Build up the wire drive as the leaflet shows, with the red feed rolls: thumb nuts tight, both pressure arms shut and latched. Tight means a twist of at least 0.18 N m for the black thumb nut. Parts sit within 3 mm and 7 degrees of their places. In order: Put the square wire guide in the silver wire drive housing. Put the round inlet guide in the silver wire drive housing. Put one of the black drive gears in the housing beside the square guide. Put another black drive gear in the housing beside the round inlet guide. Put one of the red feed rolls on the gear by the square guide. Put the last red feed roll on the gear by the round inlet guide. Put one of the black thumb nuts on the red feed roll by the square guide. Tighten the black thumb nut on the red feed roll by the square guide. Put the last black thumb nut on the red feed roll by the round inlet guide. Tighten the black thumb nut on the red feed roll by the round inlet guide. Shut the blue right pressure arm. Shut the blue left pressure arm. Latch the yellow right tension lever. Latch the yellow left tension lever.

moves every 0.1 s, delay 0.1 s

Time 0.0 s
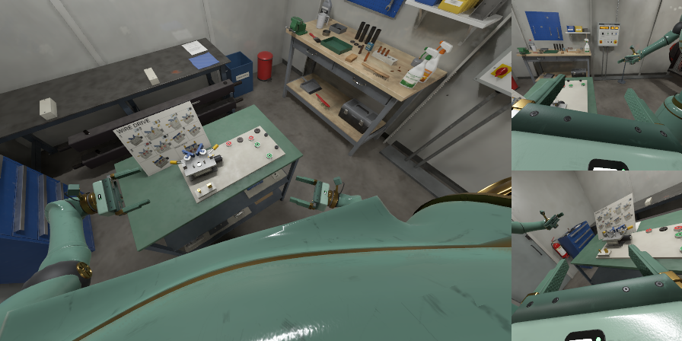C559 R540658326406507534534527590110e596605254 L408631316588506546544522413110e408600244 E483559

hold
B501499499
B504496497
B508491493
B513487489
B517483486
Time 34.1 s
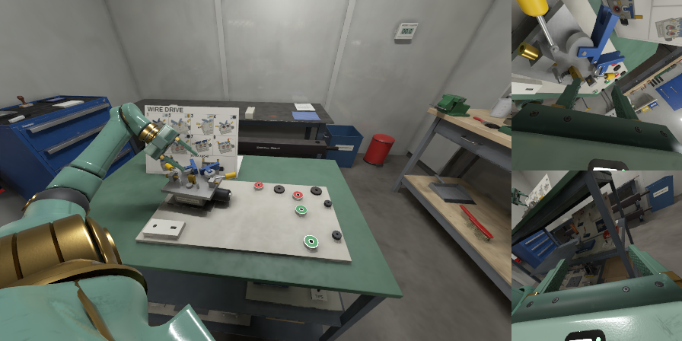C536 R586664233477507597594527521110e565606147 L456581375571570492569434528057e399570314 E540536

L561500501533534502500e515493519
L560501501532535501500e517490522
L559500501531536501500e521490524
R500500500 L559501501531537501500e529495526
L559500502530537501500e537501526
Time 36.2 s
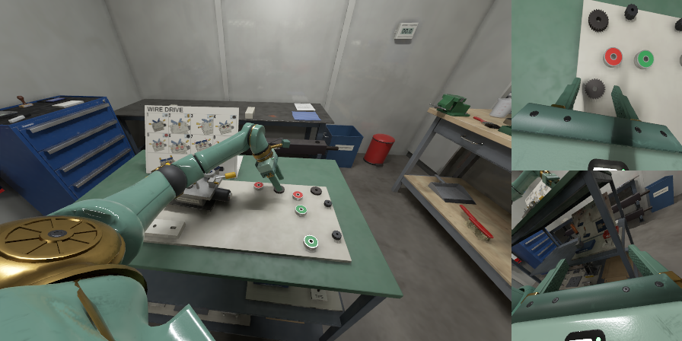C536 R586664233477507597594527521110e565606147 L527608377549587489480500402057e444573338 E540536

L501515499
L500512499e501509496
L499507499
L500502500501500500500
L500500500
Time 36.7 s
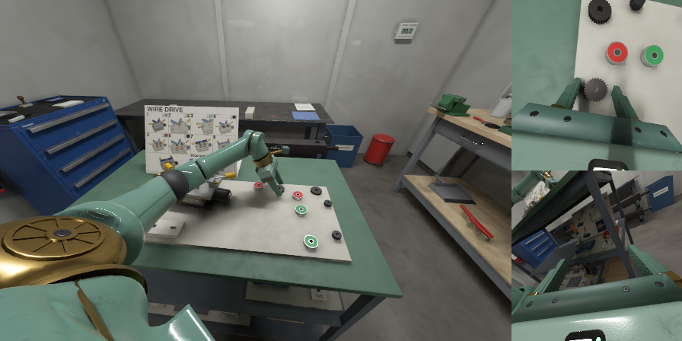C536 R586664233477507597594527521110e565606147 L527613377549587490480500402057e445576337 E540536

hold
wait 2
L500499500500500500460
L500499500500500500460
L500499500500500500460
L499500500500500500490
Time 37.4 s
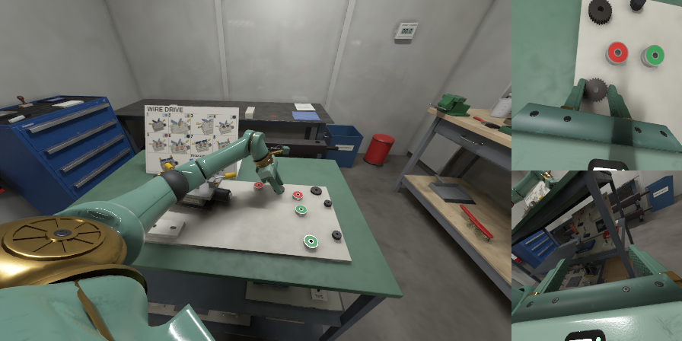C536 R586664233477507597594527521110e565606147 L527613377549587490480500402041e445576337 E540536

L498494499500500500490
L495484499500500500490
L485472497500501500500
L469465493500502500500
L456461491500503500500
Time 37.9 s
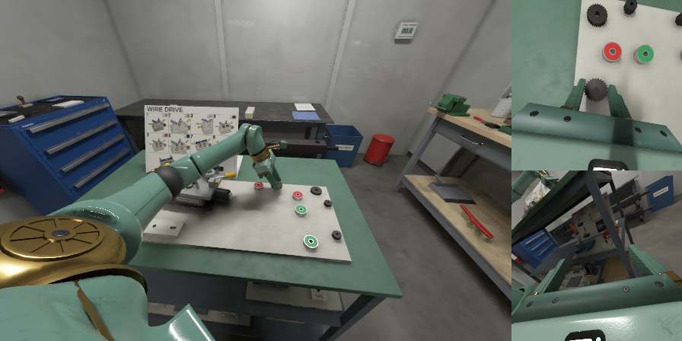C536 R586664233477507597594527521110e564606147 L520603375549587490479501402041e437571337 E540536

L450462489499505500500
L447467488499506500500
L443474487499506500500
L439482486499506500500
L437488486499506500500
